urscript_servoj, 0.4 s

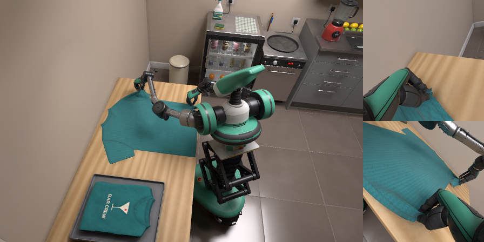R joints 70 18 -63 103 66 -73 -9, 447 112 31, 0 0 -100, 15 99 0, 1, tips 15 36 125, 21 51 126, 4 52 126, -12 47 122, -28 49 110. L joints 81 43 -49 57 40 -70 39, 723 438 49, -1 0 -100, -85 -52 1, 0, tips 14 -38 125, 21 -52 126, 4 -52 126, -12 -47 122, -28 -49 110. Torso joints 152. Base. Camera -767 721 1364, 61 -27 -75, -35 -94 5
servoj([1.2284, 0.3082, -1.1026, 1.8001, 1.1466, -1.2770, -0.1525]) # right
rq_move(252) # right
set_thumb([0.015, 0.036, 0.125]) # right
set_index([0.021, 0.051, 0.126]) # right
set_middle([0.004, 0.052, 0.126]) # right
set_ring([-0.012, 0.047, 0.122]) # right
set_little([-0.028, 0.049, 0.110]) # right
servoj([1.4103, 0.7420, -0.8587, 0.9898, 0.6910, -1.2276, 0.6801]) # left
rq_move(255) # left
set_thumb([0.014, -0.038, 0.125]) # left
set_index([0.021, -0.052, 0.126]) # left
set_middle([0.004, -0.052, 0.126]) # left
set_ring([-0.012, -0.047, 0.122]) # left
set_little([-0.028, -0.049, 0.110]) # left
set_torso([0.152])
set_base([0.000, 0.000, 0.0000])

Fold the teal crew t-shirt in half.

servoj([1.2568, 0.2934, -1.0962, 1.8483, 1.1308, -1.3161, -0.0849]) # right
rq_move(255) # right
set_thumb([0.020, 0.074, 0.105]) # right
set_index([0.019, 0.029, 0.115]) # right
set_middle([0.005, 0.040, 0.120]) # right
servoj([1.4373, 0.8551, -0.8507, 1.1382, 0.7594, -1.3279, 0.7243]) # left
rq_move(254) # left
set_thumb([0.020, -0.078, 0.104]) # left
set_index([0.019, -0.029, 0.115]) # left
set_middle([0.005, -0.041, 0.120]) # left
set_ring([-0.012, -0.048, 0.122]) # left
set_little([-0.028, -0.050, 0.110]) # left
set_base([0.000, 0.000, -0.0002])
